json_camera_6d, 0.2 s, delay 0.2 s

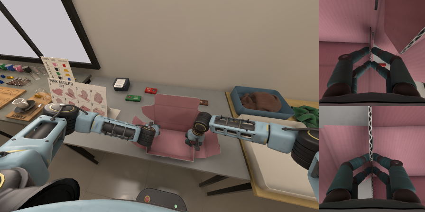R 191 214 656, 0 65 76, -98 -13 11, 0, tips 18 -7 129, 19 5 130, -19 6 130, -19 -6 131. L -38 138 686, 7 5 100, -99 -8 8, 1, tips 18 6 130, 19 -11 131, -19 -7 130, -19 4 128. Base. Camera 1483, 0 -66 -75
{"right": {"position": [0.191, 0.214, 0.656], "rotation": [-0.174, 0.744, -0.645, -0.985, -0.133, 0.112], "gripper": 0.000, "thumb": [0.018, -0.007, 0.129], "index": [0.019, 0.005, 0.130], "middle": [-0.019, 0.006, 0.130], "ring": [-0.019, -0.006, 0.131]}, "left": {"position": [-0.038, 0.138, 0.686], "rotation": [-0.082, 0.996, -0.047, -0.994, -0.078, 0.078], "gripper": 0.001, "thumb": [0.018, 0.006, 0.130], "index": [0.019, -0.011, 0.131], "middle": [-0.019, -0.007, 0.130], "ring": [-0.019, 0.004, 0.128]}, "base": [0.000, 0.000, 0.000]}

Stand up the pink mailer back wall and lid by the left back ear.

{"right": {"position": [0.189, 0.213, 0.656], "rotation": [-0.174, 0.745, -0.644, -0.985, -0.133, 0.112], "gripper": 0.000, "thumb": [0.018, 0.019, 0.112], "index": [0.019, -0.032, 0.097], "middle": [-0.019, -0.032, 0.097], "ring": [-0.019, 0.033, 0.098]}, "left": {"position": [-0.039, 0.142, 0.691], "rotation": [-0.087, 0.994, -0.065, -0.994, -0.082, 0.078], "gripper": 0.029, "thumb": [0.018, 0.021, 0.130], "index": [0.019, -0.022, 0.131], "middle": [-0.019, -0.023, 0.132], "ring": [-0.019, 0.026, 0.130]}, "base": [0.000, 0.000, 0.000]}
